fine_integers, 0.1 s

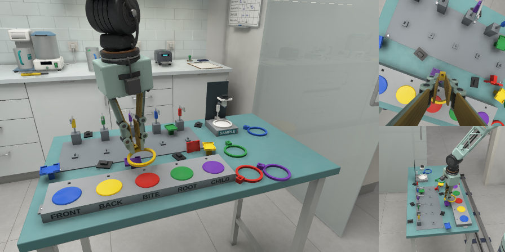R 460 -409 85, 8 -7 -99, 24 -97 9, 15. Base. Camera -153 -340 411, 85 -33 -41, -35 -94 2
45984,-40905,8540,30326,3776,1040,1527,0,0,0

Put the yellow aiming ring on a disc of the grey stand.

46009,-40904,8522,30438,3785,1130,1163,16,1388,2
